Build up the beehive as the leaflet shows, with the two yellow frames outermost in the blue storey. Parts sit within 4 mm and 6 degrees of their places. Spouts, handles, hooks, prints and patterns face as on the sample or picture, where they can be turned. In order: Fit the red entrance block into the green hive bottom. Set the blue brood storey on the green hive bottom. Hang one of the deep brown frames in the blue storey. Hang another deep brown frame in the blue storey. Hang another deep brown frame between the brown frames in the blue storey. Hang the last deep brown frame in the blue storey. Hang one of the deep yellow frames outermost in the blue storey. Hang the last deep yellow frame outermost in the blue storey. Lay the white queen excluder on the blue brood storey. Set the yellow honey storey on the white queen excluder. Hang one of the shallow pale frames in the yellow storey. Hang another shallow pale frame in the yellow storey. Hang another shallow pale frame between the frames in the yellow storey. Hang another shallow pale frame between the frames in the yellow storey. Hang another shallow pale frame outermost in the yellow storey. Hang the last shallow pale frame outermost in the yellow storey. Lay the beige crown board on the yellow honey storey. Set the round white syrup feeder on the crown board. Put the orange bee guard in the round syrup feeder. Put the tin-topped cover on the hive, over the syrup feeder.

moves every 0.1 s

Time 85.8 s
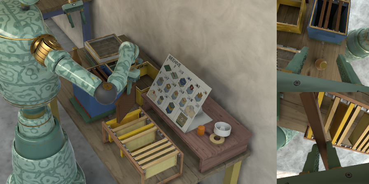C539 R487832659494599484591499458016e470783597 L420821789529582450415499448062e334794816

R470500549501480500500
R470499549501480500500
R470499549500481501500
R470499549500481500500
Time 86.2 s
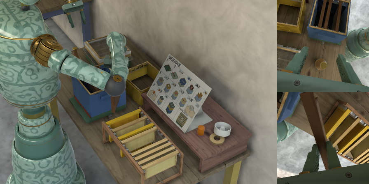C539 R475832680499599483599499486016e478788615 L420821789529582450415499448062e334794816

R470499549501480500500
R470499549501480501500e510499556
R470499549500481501500e506497559
R470499549500481500500e501499559
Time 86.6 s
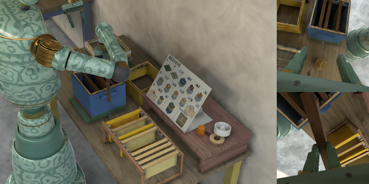C539 R462832701503598483599499514016e483788639 L420821789529582450415499448062e334794816

R469499549501480500500e495501558
R469500549501480500500e492497557
R471499548501481500500
R473499546501482501500
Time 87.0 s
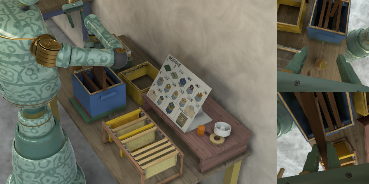C539 R450832721509598485591499542016e479787663 L420821789529582450415499448062e334794816

R478499535501486501500
R485500523501491500500
R493500511501495500500
hold
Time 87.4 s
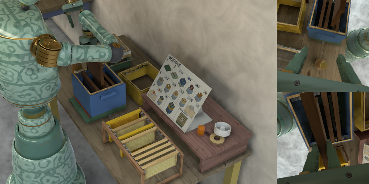C539 R444832730510599486585499553016e475787675 L420821789529582450415499448062e334794816

hold
hold
R500505499
R500513499499501500500
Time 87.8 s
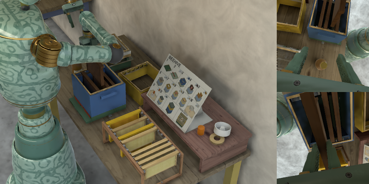C539 R445834730510599486585499552016e474788675 L420821789529582450415499448062e333794816

R500525499e491524497
R500535499498500500500e487534495
R500543499e483539494
R500546499499500499500e481539493
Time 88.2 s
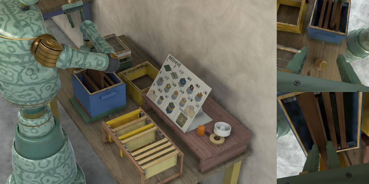C539 R445850729510598484585500552016e469801673 L420821789529582450415499448062e333794816

R500545498499500499500e479536492
R500541498499500499500e479532493
R500530499e483523494
R500520499
